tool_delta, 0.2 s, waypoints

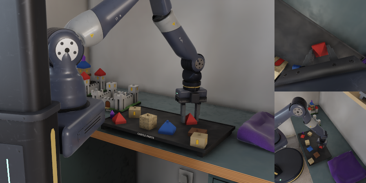R 207 425 1229, 0 100 0, 97 0 23, 44. Base. Camera 1202, 0 25 97, 100 -1 0

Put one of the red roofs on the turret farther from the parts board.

R499500500500500499489 B500500500
